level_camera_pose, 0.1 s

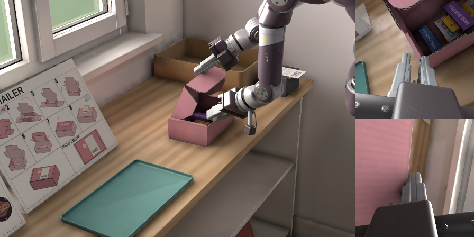R 51 681 1755, -82 57 -1, -57 -82 -1, 0. L 91 760 1589, -64 58 51, 77 49 41, 16. Base. Camera 877, -1 44 90, 100 2 0
R513670689418557499443418499000 L523690647436558551577549541016 B500500500

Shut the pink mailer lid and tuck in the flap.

R514672688420559495441420497000 L525690646440553560575564518012
